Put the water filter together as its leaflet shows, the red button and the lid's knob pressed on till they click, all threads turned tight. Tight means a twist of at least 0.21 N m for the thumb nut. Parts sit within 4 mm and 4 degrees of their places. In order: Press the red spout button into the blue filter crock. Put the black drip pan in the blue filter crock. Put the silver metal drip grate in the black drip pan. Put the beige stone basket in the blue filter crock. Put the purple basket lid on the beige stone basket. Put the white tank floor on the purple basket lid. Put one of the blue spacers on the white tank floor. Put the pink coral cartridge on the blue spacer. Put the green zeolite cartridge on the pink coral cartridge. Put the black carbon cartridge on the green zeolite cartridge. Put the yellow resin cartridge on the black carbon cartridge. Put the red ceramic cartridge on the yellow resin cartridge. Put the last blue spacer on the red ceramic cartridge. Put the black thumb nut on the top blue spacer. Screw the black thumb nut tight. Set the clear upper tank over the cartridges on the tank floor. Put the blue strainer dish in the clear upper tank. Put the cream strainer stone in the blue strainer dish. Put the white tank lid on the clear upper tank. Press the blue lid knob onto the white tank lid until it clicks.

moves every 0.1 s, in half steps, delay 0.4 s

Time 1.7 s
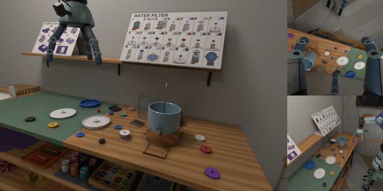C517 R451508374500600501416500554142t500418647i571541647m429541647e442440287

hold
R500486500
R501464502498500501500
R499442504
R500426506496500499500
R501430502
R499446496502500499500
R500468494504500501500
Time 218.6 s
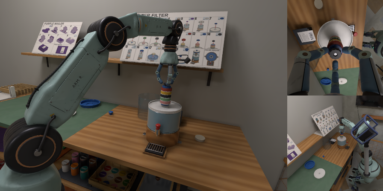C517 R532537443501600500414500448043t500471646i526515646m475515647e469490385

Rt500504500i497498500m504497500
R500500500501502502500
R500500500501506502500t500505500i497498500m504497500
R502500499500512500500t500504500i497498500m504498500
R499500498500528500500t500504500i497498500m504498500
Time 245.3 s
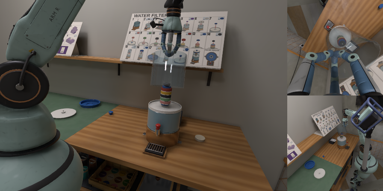C517 R530505430501600503521497598000t500487645i505501644m496500644e457443380

R500522500
hold
hold
hold
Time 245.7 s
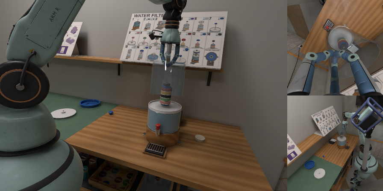C517 R529516430501600503521497598000t500487645i505501644m496500644e457443381

R500498500
hold
hold
R504516499509502501500
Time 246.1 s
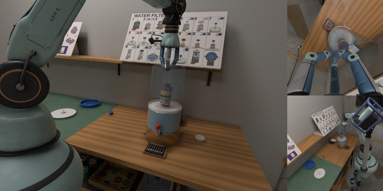C517 R529518430501600503521497598000t500487645i505501644m496500644e457443381

R506536498513502502500
R504538499509500501500
R503528501504500501500
R501520504i465483463
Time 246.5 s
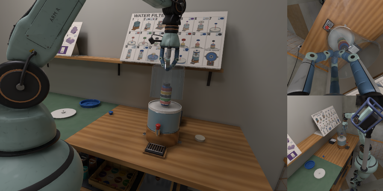C517 R530518430501600504521496598000t500487645i505501644m496500644e457443380

R499512504504500499500
R499508496506500498500
R498510488508500497500
R497512484508500499500
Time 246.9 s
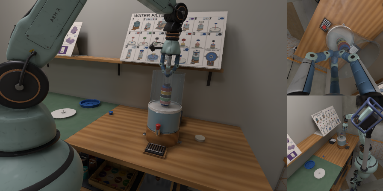C517 R531526430500600509522491597000t500487645i505501644m496500644e459444381

R495510485508500499500
R495510487506500498500
R497510486504500499500
R497510486504500499500
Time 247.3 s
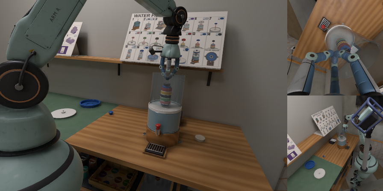C517 R530529429501599513522487597000t500487645i505501644m496500644e458443379

R498510488504500499500
R498512488504500501500i465482464m534482464
R499512490504500501500
R500512494
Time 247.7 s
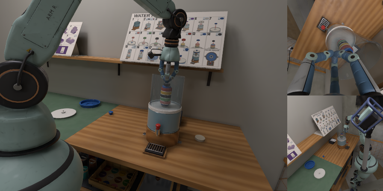C517 R530531426502599516522484596000t500487645i505501644m496500644e456442377

hold
hold
hold
R499496503
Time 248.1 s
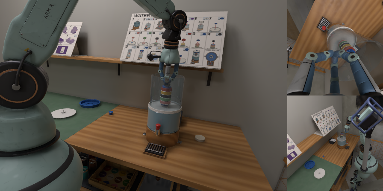C517 R529533423502598519521481596000t500487645i505500644m496500644e455441375

R499484503
R499476503
R500474500
R500482500
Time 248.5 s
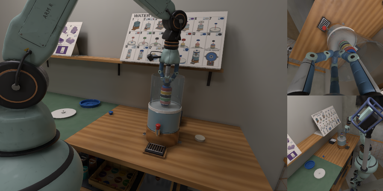C517 R529532423502598519521481596000t500487645i505500644m496500644e455441375

Ri466482464
R500496500502500499500
hold
hold
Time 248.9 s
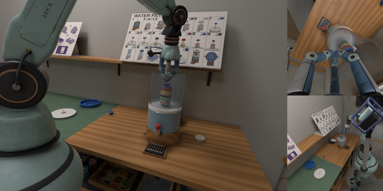C517 R529528424502598519522481596000t500487645i505501644m496500644e454440375

hold
R504486518494500502500
R505476534486500503500
R505488534486500503500
R505504526491500503500
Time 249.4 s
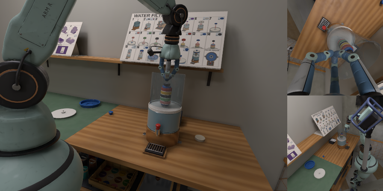C517 R529528424502598519521481596000t500487645i505501644m496500644e454440375

R503512516
R503512509
R499510498506500498500
R496510489508500497500
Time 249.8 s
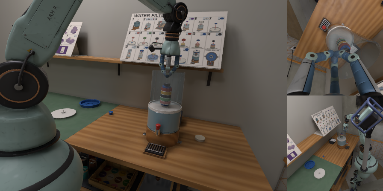C517 R530526429500600510522491597000t500487645i505501644m496500644e459444380

R496510482508500499500
R497512484508500499500
R497512484506500498500
R497510486506500498500m535483464
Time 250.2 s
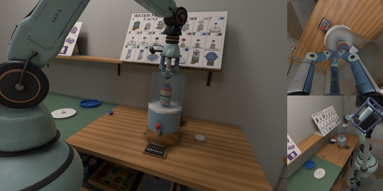C517 R530529431500599510522490597000t500487645i505501644m496500644e459444380

R497510486
R495512487504500499500
R496510489504500499500
R496510489504500501500
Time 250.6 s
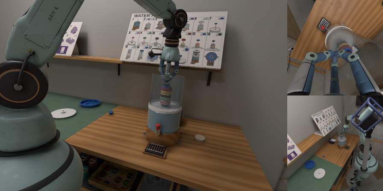C517 R530531427500599515522485596000t500487645i505500644m496500644e457442378

R500506494
hold
R500498500
hold
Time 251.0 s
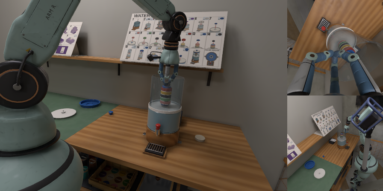C517 R529534425501598518522482596000t500487645i505500644m496500644e456441376

hold
R500500500t500523485i472486475m528486475
Rt500508496i489494493m511494493
Rt500499500i501500500m499500500
Rt500497500i502502500m498502500
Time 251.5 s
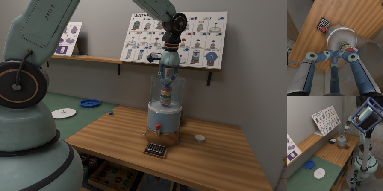C517 R529535424501598519522482596000t500487645i505500644m496500644e456441376

Rt500496500i504502500m496502500
Rt500484500i516510501m484510501
Rt500484501i516511502m484511502
Rt500492501
Rt500501501m493506501
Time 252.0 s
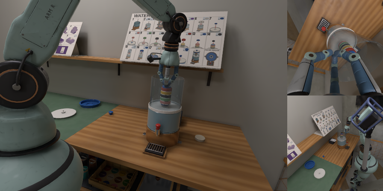C517 R529535424501598519522482596006t500483645i508502645m493502645e456441376

Rt500503500i503502500
hold
Ri501501500
hold
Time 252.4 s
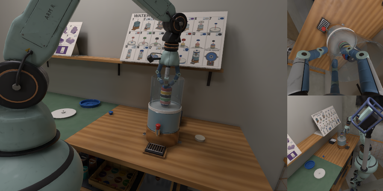C517 R529535424501598519522482596038t500471647i523512647m477512646e456441376

hold
R500496500
R500474500
R498450501
R491440505
R482444515502498499500
R457464534504494499500
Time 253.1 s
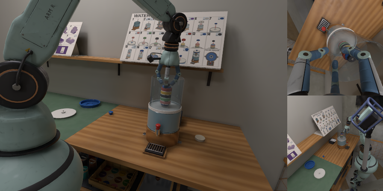C517 R529534424501598519522482596040t500472646i524514646m476514647e456441375

R431484553506492500500
R417500562508490499500
R412510564508490499500
R416520562506494498500
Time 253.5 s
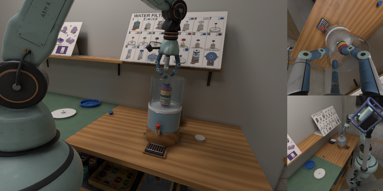C517 R526522427501598520520480596040t500472646i524514646m476514647e450438374

R414528565506494498500
R418532564504494501500
R418538564503496501500
R422544562502498499500
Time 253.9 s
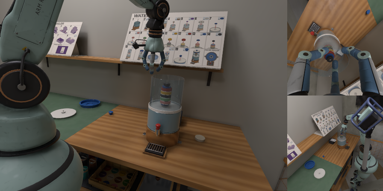C517 R507522440501597525514475596040t500472646i524514646m476514647e441436374

R426546561502498499500
R424550562
R428552560502498499500
R428554560
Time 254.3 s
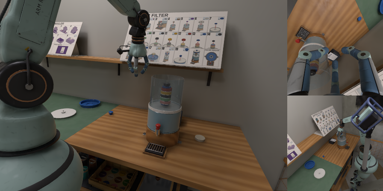C517 R489530455501596527510473596040t500472646i524514646m476514647e437436377

R428554560
R428556562502498499500
R430556562
R430556562502498499500
